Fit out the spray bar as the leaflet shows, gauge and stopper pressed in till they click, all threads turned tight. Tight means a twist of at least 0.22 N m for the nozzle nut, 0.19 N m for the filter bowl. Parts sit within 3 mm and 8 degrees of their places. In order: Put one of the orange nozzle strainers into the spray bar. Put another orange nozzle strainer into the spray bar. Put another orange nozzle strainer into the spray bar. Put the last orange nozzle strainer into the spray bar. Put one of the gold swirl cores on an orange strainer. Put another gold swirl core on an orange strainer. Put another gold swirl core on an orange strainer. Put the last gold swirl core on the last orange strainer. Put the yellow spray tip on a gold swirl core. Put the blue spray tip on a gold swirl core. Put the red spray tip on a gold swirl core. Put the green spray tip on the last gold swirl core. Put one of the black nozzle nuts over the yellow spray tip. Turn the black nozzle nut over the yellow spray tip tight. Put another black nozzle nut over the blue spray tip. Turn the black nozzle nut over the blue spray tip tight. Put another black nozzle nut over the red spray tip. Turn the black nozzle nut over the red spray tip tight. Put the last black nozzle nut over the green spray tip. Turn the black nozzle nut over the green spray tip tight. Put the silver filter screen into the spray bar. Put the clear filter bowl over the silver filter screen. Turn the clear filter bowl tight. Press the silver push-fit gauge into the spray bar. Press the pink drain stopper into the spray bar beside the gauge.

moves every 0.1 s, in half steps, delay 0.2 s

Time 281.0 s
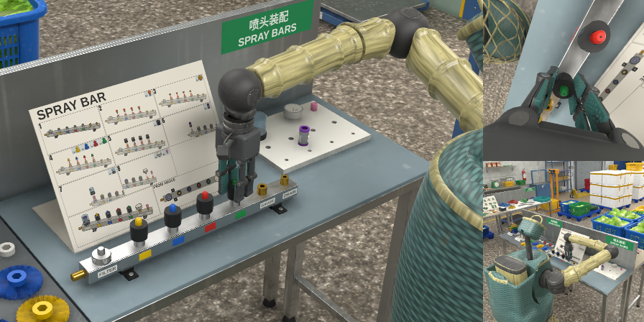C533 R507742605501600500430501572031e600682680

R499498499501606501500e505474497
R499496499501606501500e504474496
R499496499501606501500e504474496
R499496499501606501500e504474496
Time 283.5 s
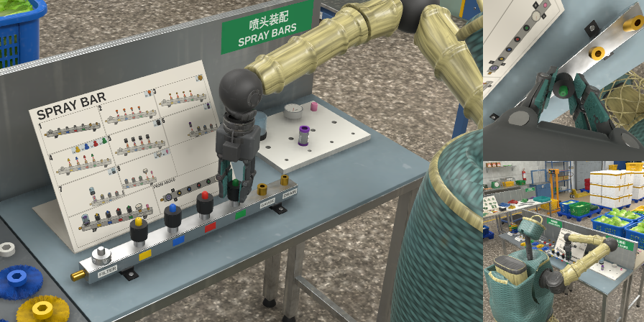C533 R507742605500600500594500467036e602665676

R500502500501492499500
R500502500501466499500e499510504
R499500499500440500500e499520507
R500500500500416500500e496528507
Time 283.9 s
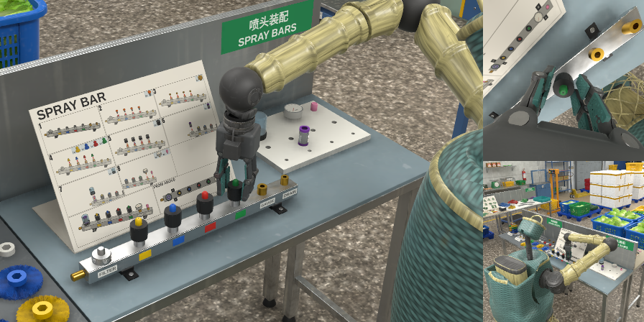C533 R507741605500600500596500472041e602664676

R500500500501402499500e498528509
R501500499501396499500e495528506
R500500497501394499500
R500502500500394500500e496526504
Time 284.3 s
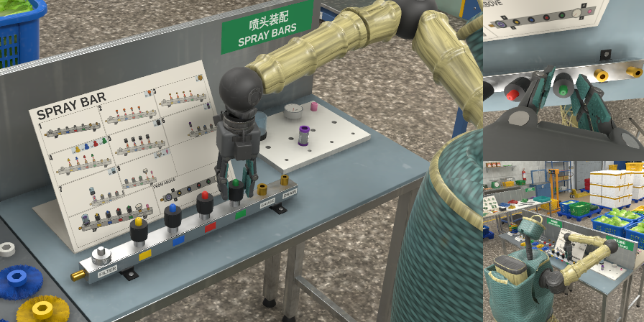C533 R507741605500600500594500535041e602669678

R499500499500394500500e499528507
R500500500501394499500e498526506
R500498500501396499500e495524503
R500500497501396499500
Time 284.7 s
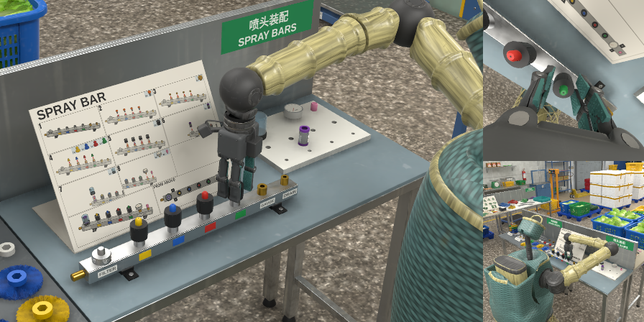C533 R507741605500600500541500591041e601674679

R500502500500396500500e497520503
R500498500500394500500e499524504
R500500500501394499500e499520504
R501500499501394499500e496520502
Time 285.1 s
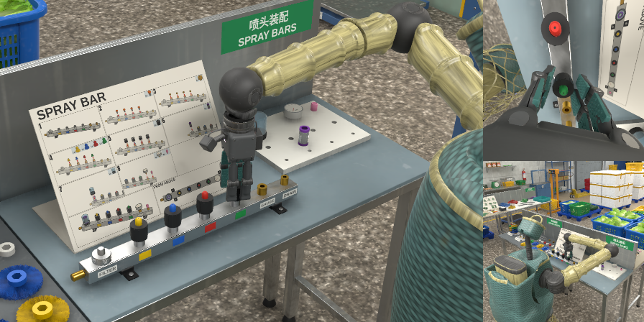C533 R507741605500600500465500594041e601679680

R500498497501396499500e497520503
R500500500500396500500e499516501
R500500500500394500500e496520502
R500500500501394499500
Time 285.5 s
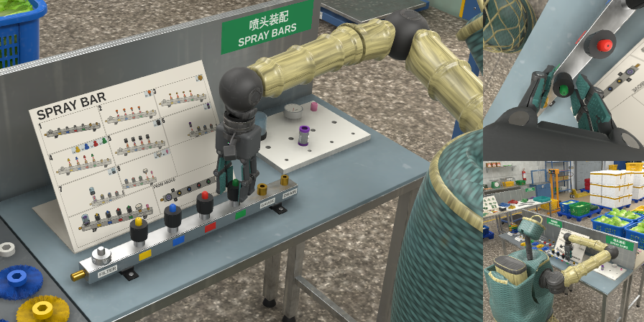C533 R507741605500600500409500542041e600683681

R499502499501394499500e496518502
R499500499500394500500
R500500500500396500500e499518501
R500498500500396500500e499518501
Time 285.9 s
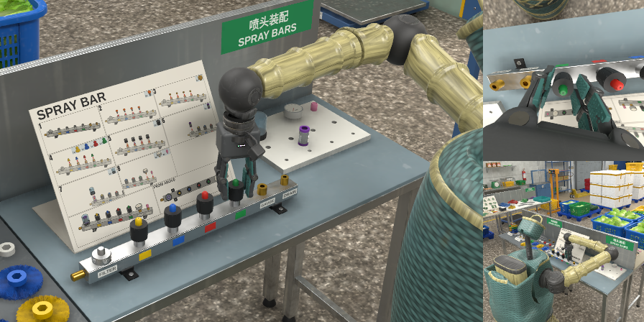C533 R507742605500600500406500465041e600687681

R501500499501394499500e499516501
R500500500501394499500e499514501
R500500500500394500500e497516500
R500500500500400500500e497516500
